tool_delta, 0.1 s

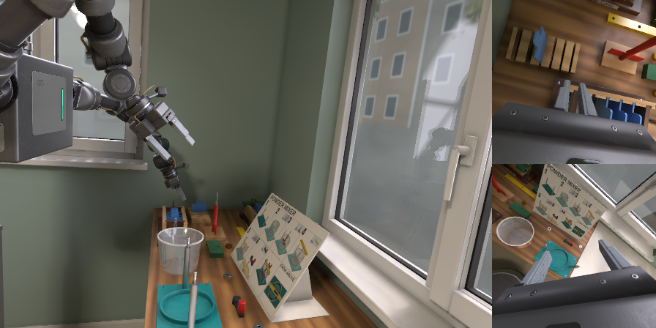R -173 117 855, 66 70 26, 72 -50 -48, 90. L -265 447 1531, 48 87 12, 26 -1 -97, 16. Base. Camera 580, 2 16 99, 100 -10 0

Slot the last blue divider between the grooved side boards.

R499500500 L529449520501500500500 B500500500
